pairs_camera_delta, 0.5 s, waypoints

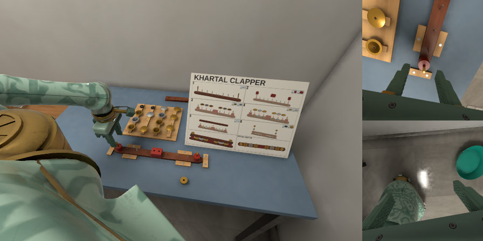R 353 749 160, -1 70 71, 1 71 -70, 110. L -252 69 632, 0 69 73, -11 72 -68, 48. Base. Head 43 46. Camera 1401, 0 -70 -72

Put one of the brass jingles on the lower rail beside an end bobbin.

R: position x=+0 y=+0 z=+0 | L: position x=+71 y=-43 z=+29 rotation rx=-0.4 ry=-21.8 rz=-22.9 | head pan=-0.1 tilt=+0.0
